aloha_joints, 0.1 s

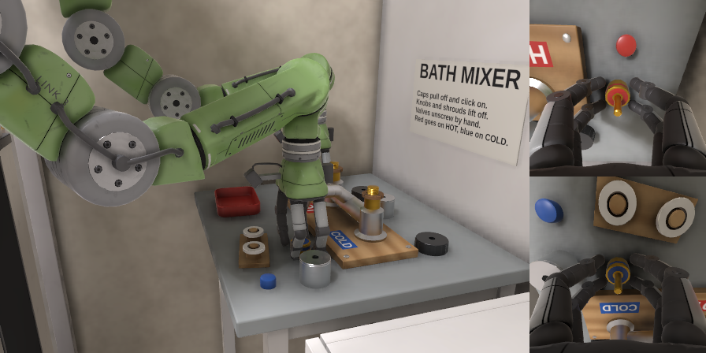R joints -26 -24 51 77 133 131 68, 390 -43 20, 0 1 -100, 0 100 1, 33, tips 18 -25 146, 18 24 146, -18 24 146, -18 -25 146. L joints 5 1 35 67 47 -130 -47, 516 234 19, 0 0 -100, -1 100 0, 32, tips 19 24 146, 18 -25 146, -18 -25 146, -18 24 146. Torso joints 733. Base. Camera 178 -641 341, 24 92 -30, 97 -25 -2
[0.080, 0.016, 0.619, 1.168, 0.816, -2.267, -0.825, 0.25, 0.019, 0.024, 0.146, 0.018, -0.025, 0.146, -0.018, -0.025, 0.146, -0.018, 0.024, 0.146, -0.459, -0.421, 0.896, 1.343, 2.313, 2.291, 1.194, 0.26, 0.018, -0.025, 0.146, 0.018, 0.024, 0.146, -0.018, 0.024, 0.146, -0.018, -0.025, 0.146, 0.733, 0.000, 0.000, 0.000]

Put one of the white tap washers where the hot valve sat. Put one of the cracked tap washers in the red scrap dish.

[0.081, 0.001, 0.667, 1.170, 0.855, -2.327, -0.787, 0.25, 0.018, 0.024, 0.146, 0.018, -0.024, 0.146, -0.018, -0.024, 0.146, -0.018, 0.024, 0.146, -0.460, -0.440, 0.955, 1.344, 2.264, 2.362, 1.146, 0.25, 0.018, -0.024, 0.146, 0.018, 0.024, 0.146, -0.018, 0.024, 0.146, -0.018, -0.024, 0.146, 0.733, 0.000, 0.000, 0.000]
